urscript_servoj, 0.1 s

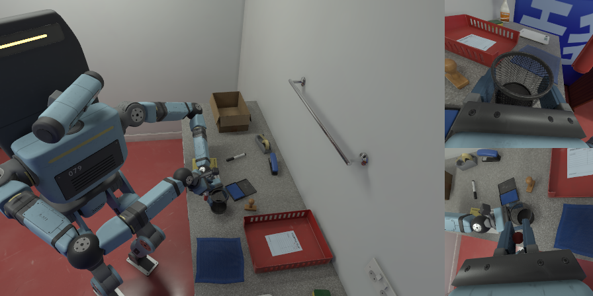R joints 83 -3 -87 85 -113 50 38, 542 272 264, 24 67 -71, 85 -50 -18, 16. L joints 17 69 -51 116 -57 -18 -63, 547 342 100, 88 -45 -18, -45 -89 0, 78. Torso joints 414. Camera 1023 -360 1179, -42 62 -66, 81 59 4
servoj([1.4552, -0.0557, -1.5265, 1.4823, -1.9715, 0.8692, 0.6633]) # right
rq_move(212) # right
servoj([0.3034, 1.1969, -0.8979, 2.0201, -0.9961, -0.3187, -1.0998]) # left
rq_move(44) # left
set_torso([0.414])

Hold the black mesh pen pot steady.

servoj([1.4733, -0.1244, -1.5634, 1.4249, -2.0201, 0.8599, 0.6008]) # right
rq_move(255) # right
servoj([0.2358, 1.1394, -0.8612, 1.9829, -1.1405, -0.2833, -1.0255]) # left
rq_move(52) # left
